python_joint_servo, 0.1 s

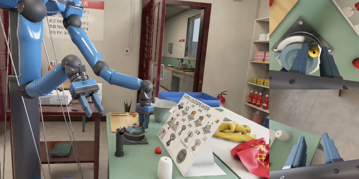R joints 25 -12 135 -10 -78 -160, 431 -421 276, 57 -45 -69, -69 -71 -11, 35. L joints -23 35 48 0 -84 -107, 589 1 82, 0 0 -100, 77 -64 0, 28. Torso joints 747. Base. Camera 641 -1115 493, -10 98 -18, 99 11 5
right.servo_j([0.440, -0.208, 2.354, -0.166, -1.356, -2.797])
right.gripper.move(0.035)
left.servo_j([-0.400, 0.619, 0.840, -0.002, -1.460, -1.867])
left.gripper.move(0.028)
torso.move(0.747)
base.move(0.000, 0.000, 0.000)

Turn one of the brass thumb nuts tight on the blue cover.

left.servo_j([-0.400, 0.617, 0.847, -0.001, -1.465, -1.422])
left.gripper.move(0.027)
